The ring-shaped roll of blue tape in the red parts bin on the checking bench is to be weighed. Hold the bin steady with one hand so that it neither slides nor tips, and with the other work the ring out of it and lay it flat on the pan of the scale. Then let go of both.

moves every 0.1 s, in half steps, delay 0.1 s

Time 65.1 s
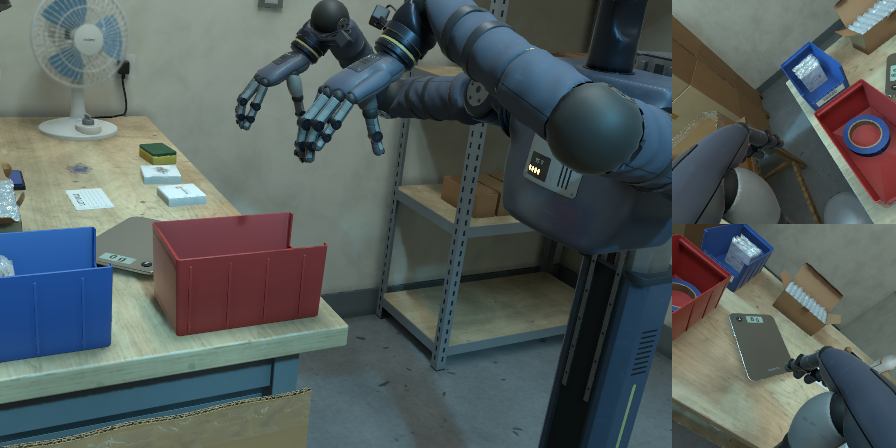C521 R478581589500600500410500455096t515488623i521606624m504606625r487607622l472604602e538575656 L507564492500600500590500545096t515512623i521394624m504394625r487393622l472396602e570538436

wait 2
Ri501500500r500489501l500498501
Ri502500500m501500500r500458494l502476507
Ri502500500m502500500r502437467l506446496
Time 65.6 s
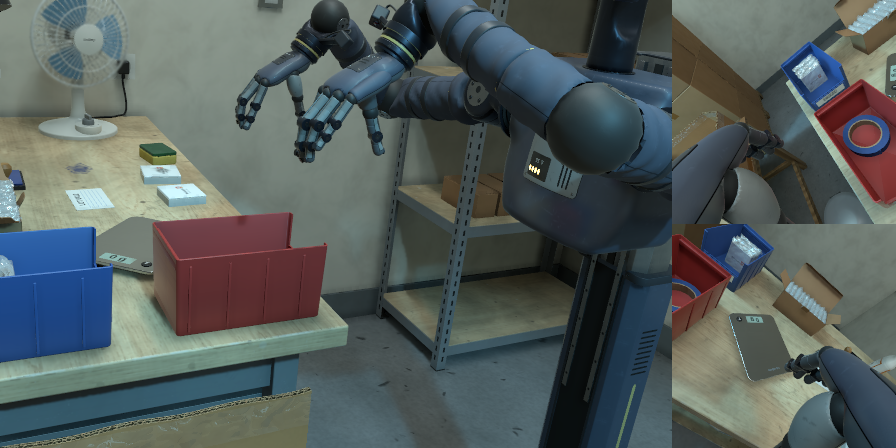C521 R478581589500600500410500455096t515488623i521606624m504606625r487604622l472604603e538575656 L507564492500600500590500545096t515512623i521394624m504394625r487393622l472396602e570538436

Rm502500500r503449447l507439468
Rr502477457l505461455
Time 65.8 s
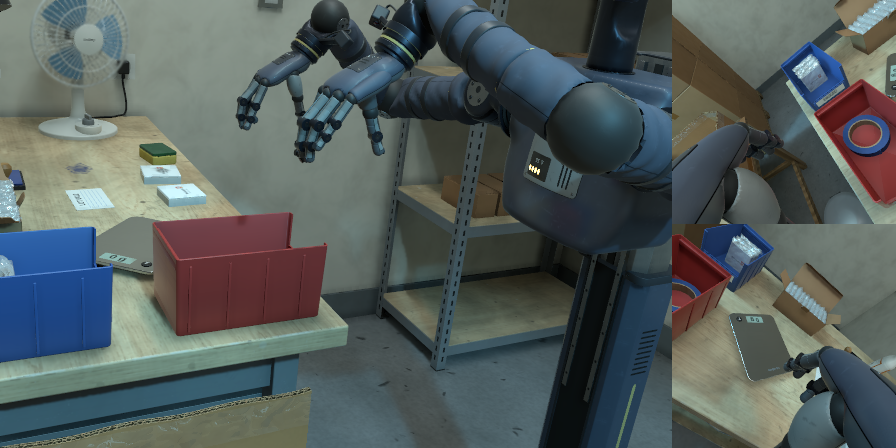C521 R478581589500600500410500455096t515488623i523605624m505606625r488562613l474577609e538575656 L507564492500600500590500545096t515512623i521394624m504394625r487393622l472396602e570538436

Rl501489465
Rr500500496l500500486
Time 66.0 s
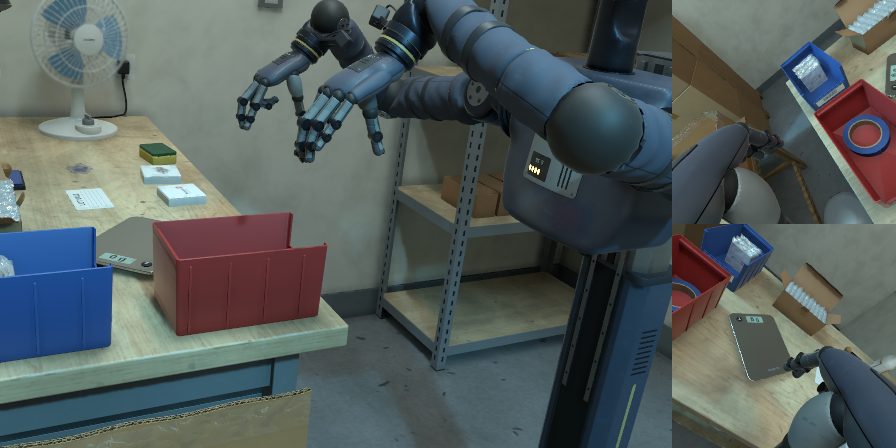C521 R478581589500600500410500455096t515488623i523606624m506606625r490539572l479537570e538575656 L507564492500600500590500545096t515512623i521394624m504394625r487393622l472396602e570538436

Rr500500498l501500497
Rr500500498l501500498
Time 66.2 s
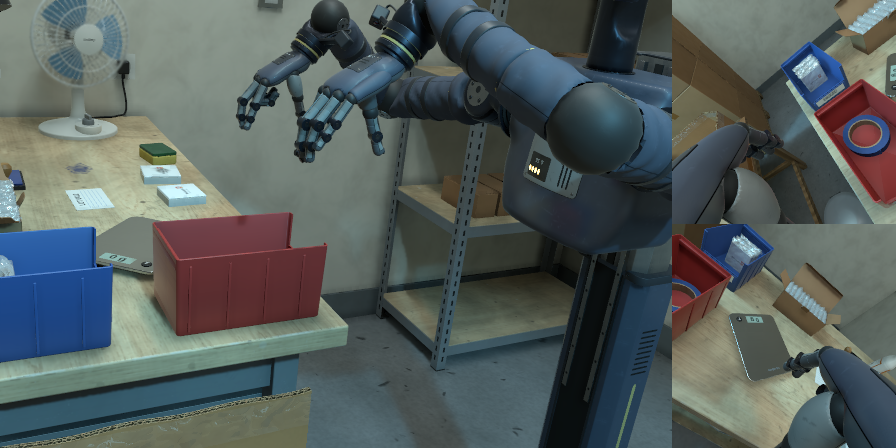C521 R478581589500600500410500455096t515488623i523606624m506606625r490539570l479538563e538575656 L507564492500600500590500545096t515512623i521394624m504394625r487393622l472396602e570538436

Rr500500498 Li501500500r500511501l500502501
Rr500500498 Li502500500m501500500r500542494l502524507
Rr500500498l500500498 Li502500500m502500500r502563467l506554496
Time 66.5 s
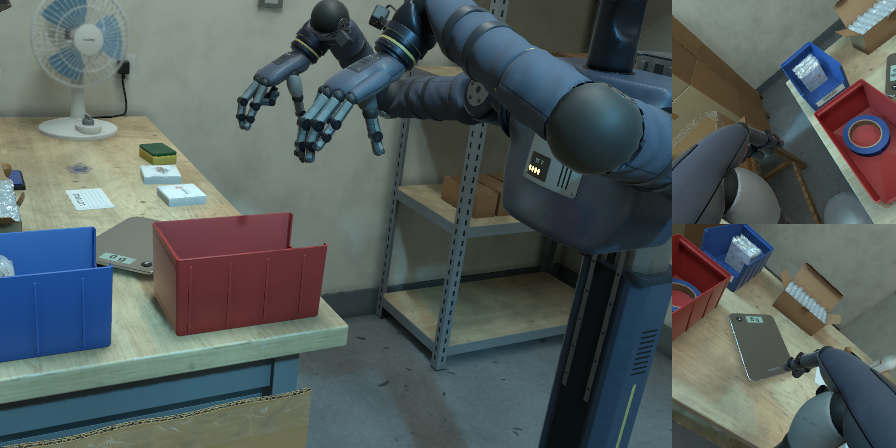C521 R478581589500600500410500455096t515488623i523606624m506606625r490539569l479538562e538575656 L507564492500600500590500545096t515512623i522395624m504394625r487400622l472398603e570538436

Lr503551448l507561468
Ll505539455
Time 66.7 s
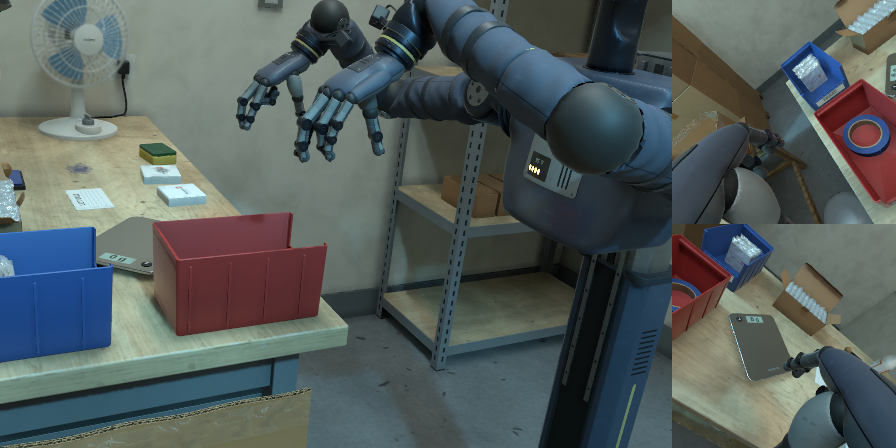C521 R478581589500600500410500455096t515488623i523606624m506606625r490539568l479538561e538575656 L507564492500600500590500545096t515512623i523395624m505394625r488437613l474423609e570538436

Rr500501499l500501499 Ll501511465
Ll500500486
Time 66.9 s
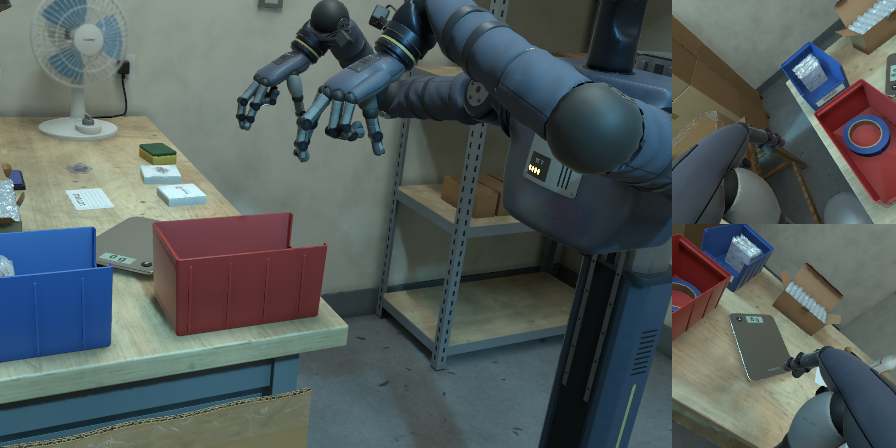C521 R478581589500600500410500455096t515488623i523606624m506606625r490539567l479538560e538575656 L507564492500600500590500545096t515512623i523394624m506394625r490460575l479462577e570538436

Rt500501500i501498501m500499500 Lt500499500i501502501m500501500r500499495l500499493
R500502488t500509501i500488501m500491500 L499504504t500491501i500512501m500509500
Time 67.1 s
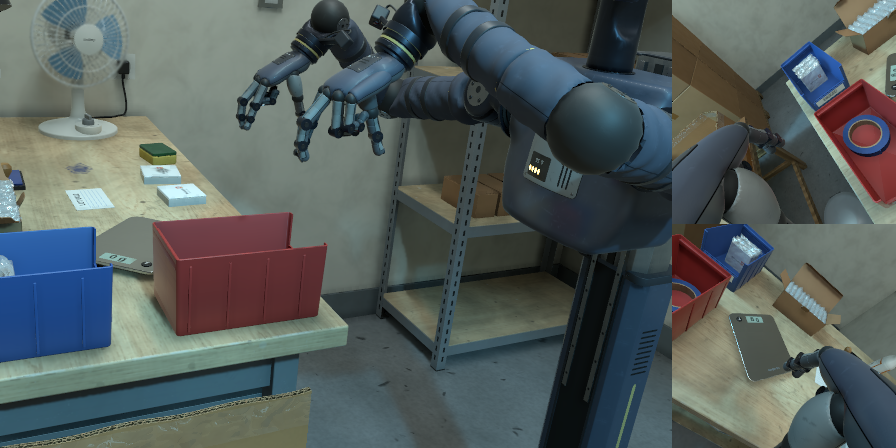C521 R478581589500600500410500455096t515488623i523606624m506606625r490540566l479539559e538575656 L507564492500600500590500545096t515512623i523394624m506394625r490461571l478462563e570538436

R499504468502502498500t500512501i500486501m500488500 L498512512498500502500t500489501i500514501m500512500
R496508458502506498500t500514501i500488500m500488500e481458497 L497516517497500505500t500485501i500512500m500512500
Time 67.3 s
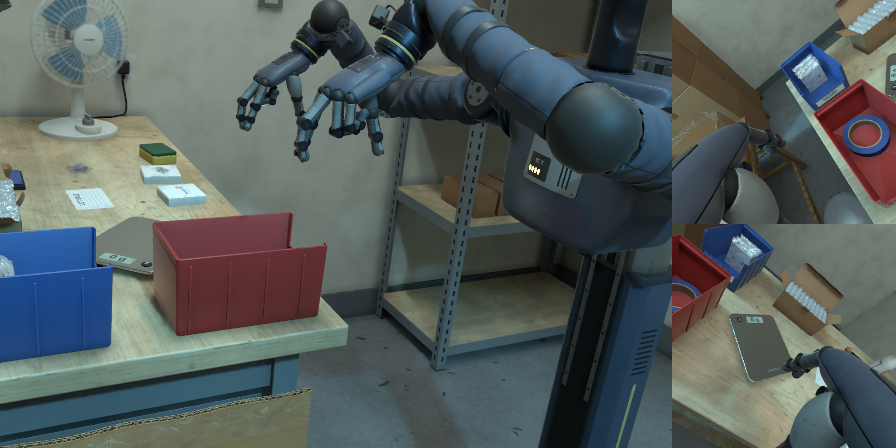C521 R478581588500600500410500455096t515490623i524601626m506604625r490540566l479539559e537574656 L507565492500600500590500545096t515510624i524399626m506396625r490460567l478461560e570538436

R493508457500506498500t500510500i500490499m500488500e463506473 L497516517497500507500t500487500i500510499m500512500
R493506453500504498500t500507500i500489500m500488500e450536455 L495516517497500507500t500487500i500511500m500512500
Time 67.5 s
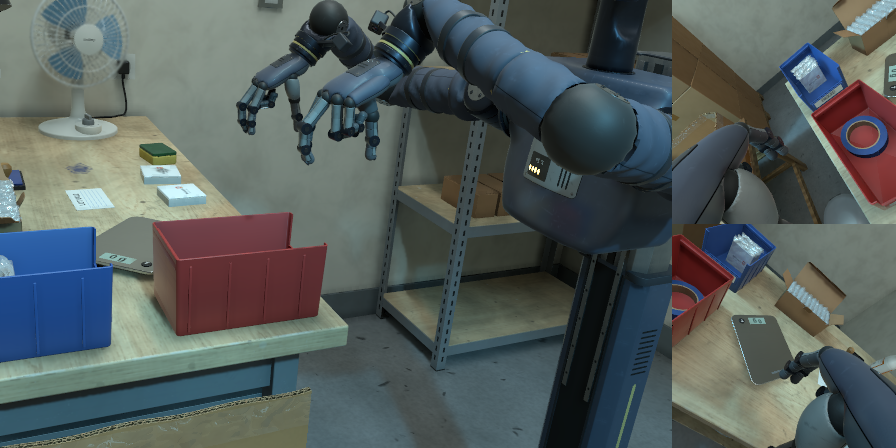C521 R478582584501600501410502457079t515499624i523591626m506595625r490540566l479539559e536568656 L507566494498600499590502545078t515501624i523409626m506405625r490460566l478461559e569539437

R490506449500506498500t500507500i500488500m500488500 L493518519497500507500t500486500i500512500m500512500
R485510431501508496500t500511500i500495500m500488500 L492526528495500509500t500487500i500512500m500512500e487498518
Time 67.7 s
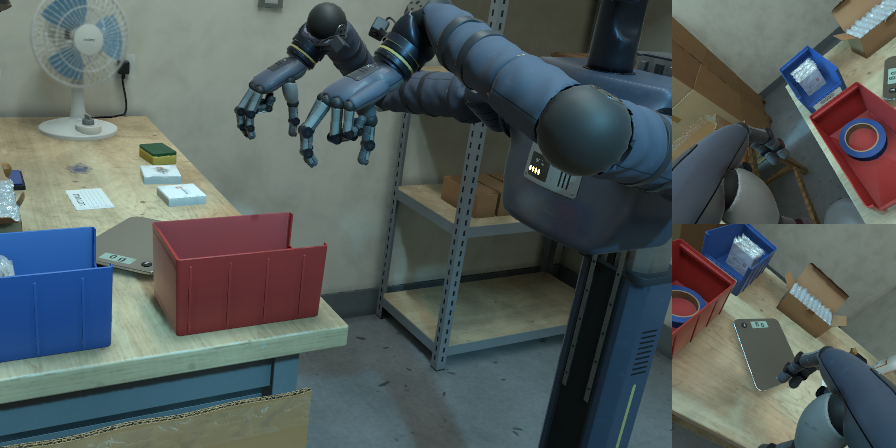C521 R477582579502600501409502459066t515505624i523585625m506587625r490540566l479539559e530572651 L506568496496600498589505545063t515492624i523415625m506413625r490460566l478461559e568539438

R480512410503508495500t500511500i500495500m500495500 L492534538494500513500t500490500i500511500m500512500e488484524
R474512399503508495500t500504500i500496500m500495500e429522398 L489540544492500515500t500492500i500505500m500507500e481490531
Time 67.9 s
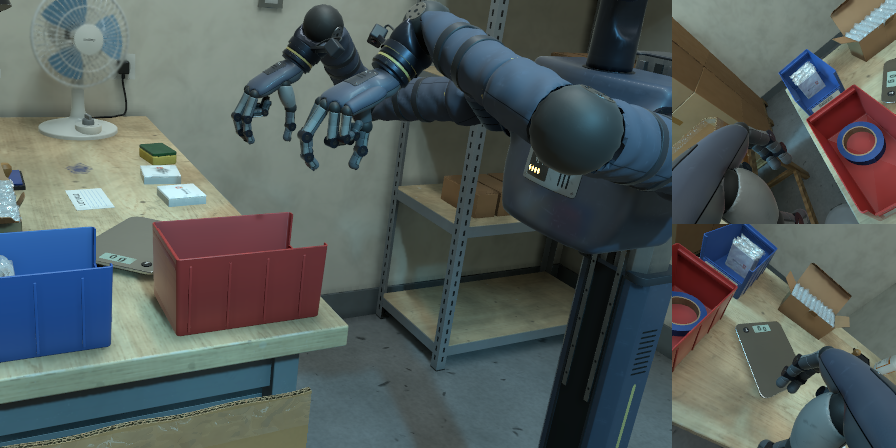C521 R475583572504600501408504462054t515510624i523579625m506580625r490540566l479539559e523577643 L505571499493600496589508544047t515484624i523423625m506420625r490460566l478461559e567539440

R474512399501510496500t500503500e441498410 L489544546492500515500t500498500i500504500m500505500e473506537
R475510403501510496500t500499500i500499500m500499500e450490415 L489546548492500515500t500497500m501503500e470514541
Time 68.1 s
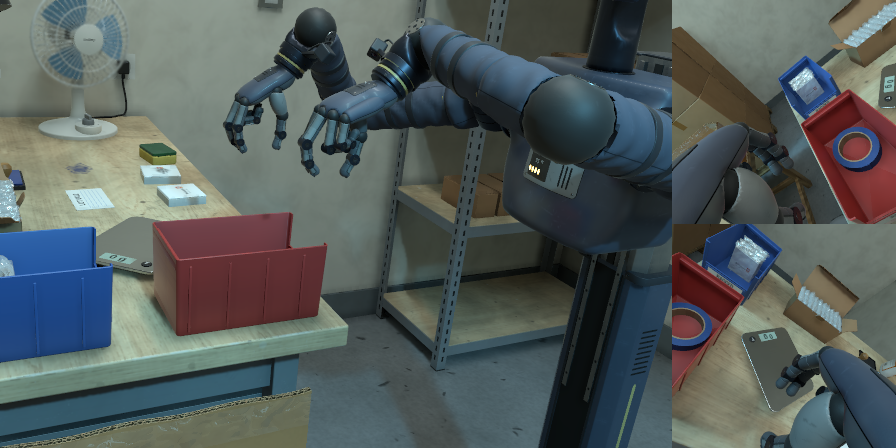C521 R473585561506600502407506465046t515516624i523577625m506577625r490540566l479539559e515580631 L504575503487599493589515544036t515479624i523428625m506427625r490460566l478461559e565538444

R475512403501510496500t501512498i500495499m500495498r500500499l500500499e457496407 L490544550493500517500t501492498i500506499m500505498r500500499
R476512400501510496500t500503500i500499500m500499500r500500499l501500500 L489542546492500515500t500498500i500501500m500501500r500500499
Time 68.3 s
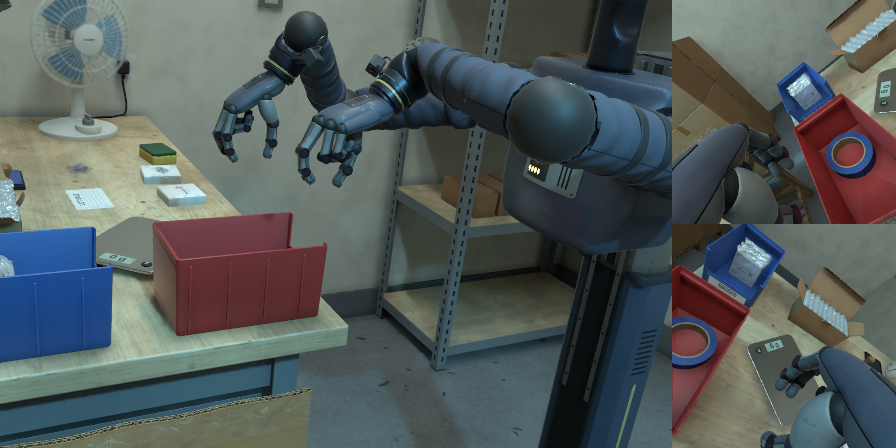C521 R470586550508600503406508468044t515516624i523575625m506575625r490540566l479539559e509579622 L502580508481598490587521544033t515478624i523430625m506429625r490460566l478461559e562539448

R480514400501510496500t500510499i500495500m500495499l500500499 L488542542494500513500t500501500r499500500
R487516401501510496500t499497501i500502501m500502501r500500501l500500501 L490538538494500513500m500499501r500500501e476528542
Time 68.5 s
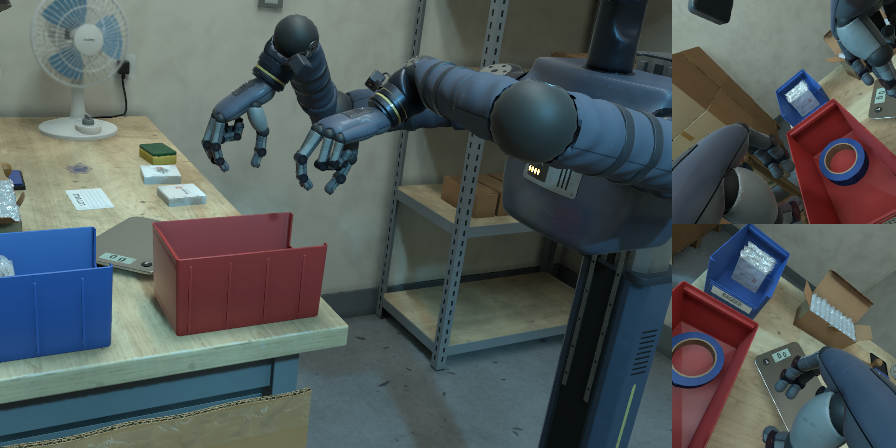C521 R467587539510599503405511472035t516522624i523572625m506573624r490540566l479539559e505579610 L501585514475596487586528543026t516473624i523433625m506431624r490460566l478461559e559542453

R495518404499512496500i500502500 L491534536496500511500e480530538
R509518414499512496500 L493528531495500509500e485524531
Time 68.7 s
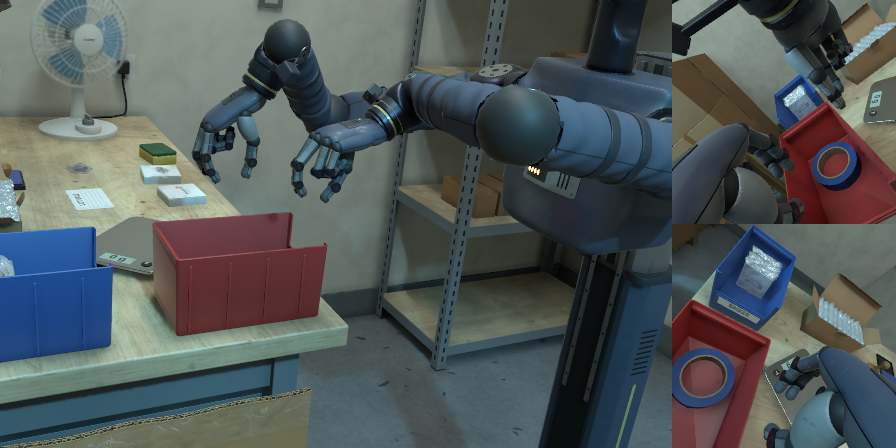C521 R465589528512599504404513476033t515524624i523572625m506572625r490540566l479539559e502578599 L499589518471594485585533542030t515476624i523431625m506430625r490460566l478461559e556544458

R521520428501510496500 L494524527495500509500e487528530
R530518447499508496500e500496460 L496522525e490534524
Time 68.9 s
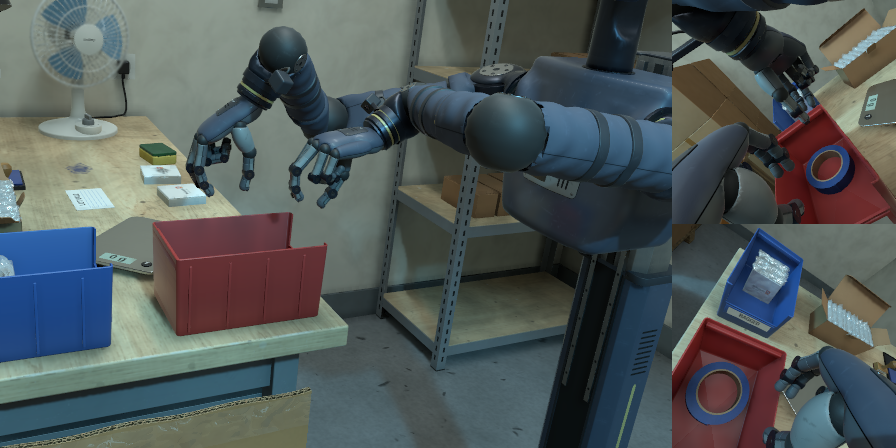C521 R466591518514599503403515480039t515520625i523574625m506574625r490540566l478539560e502578590 L498593521468593483583536542030t515476624i523431625m506430625r490460567l478461559e554547462

R535516462500506498500e499490482 L495518521499500504500e493532517
R533512479e499492494 L496514515e496526515
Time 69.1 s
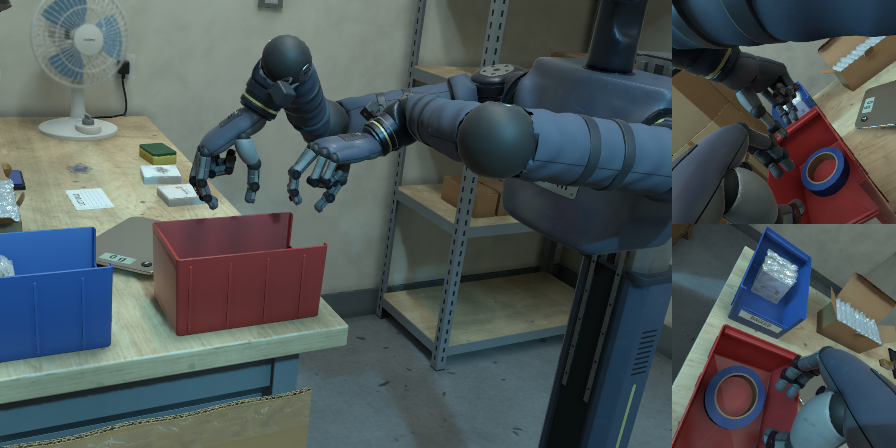C521 R469593512516599503403516484040t514520625i523574625m506575625r490540567l478539560e502578585 L498595524466592482582539541030t515476624i523431625m506430625r490460567l478461559e553551465

R527508490500502498500e498494500 L498510510498500502500e495524509
R514504496 L499504506
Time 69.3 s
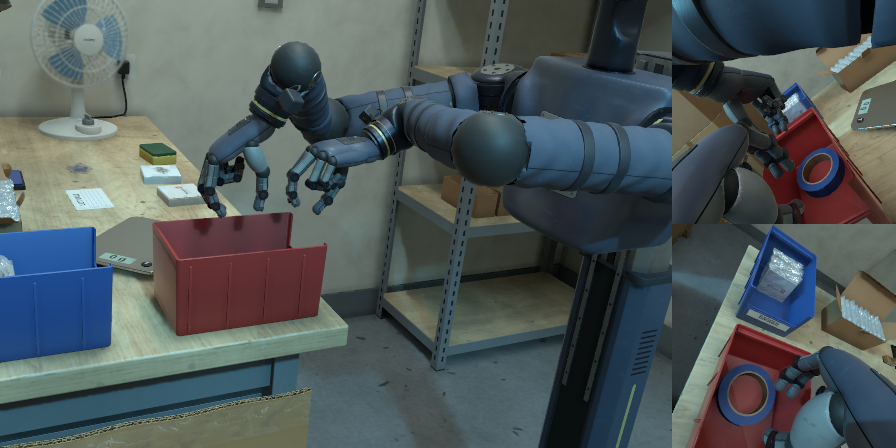C521 R473595509516599503403516485040t514520625i523574625m506575625r490540567l478539560e501577584 L497597526464592482582540541030t515476624i523431625m506430625r490460567l478461559e552554466

R504500499
L500500500
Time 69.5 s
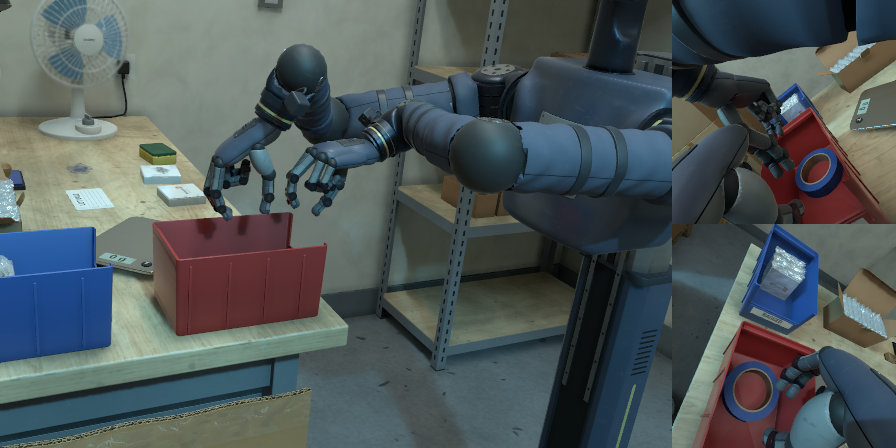C521 R475595508517599503402517486040t514520625i523574625m506575625r490540567l478539560e501576584 L497597527464591481582541541030t515476624i523431625m506430625r490460567l478461559e552556467

hold
R500502500 L500502500
R500508498 L498516500
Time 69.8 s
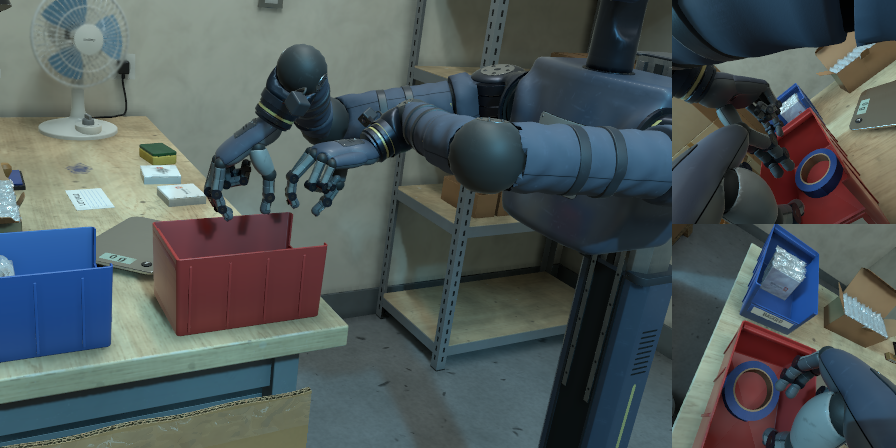C521 R475595508517599503403517486040t514520625i523574625m506575625r490540567l478539560e501576584 L497597527464591482582541541030t515476624i523431625m506430625r490460567l478461559e552556467

R500518498e499496508 L496534499500498500500e498534500
R498526498e498492514 L498552498e500564502
